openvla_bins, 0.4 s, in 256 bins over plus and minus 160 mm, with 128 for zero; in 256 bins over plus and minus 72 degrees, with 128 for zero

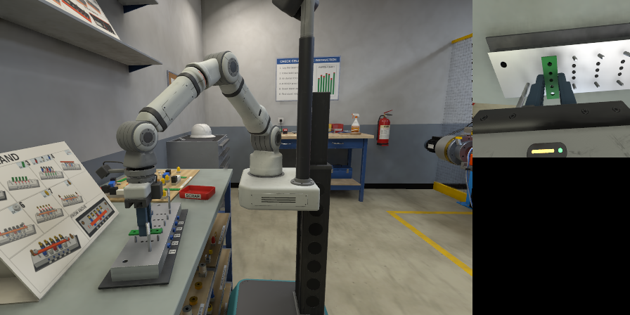R -221 172 608, 2 98 18, -9 -17 98, 21. Base. Camera 347, -2 -98 -18

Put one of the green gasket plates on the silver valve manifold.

129 142 129 128 128 128 21 128 128 128
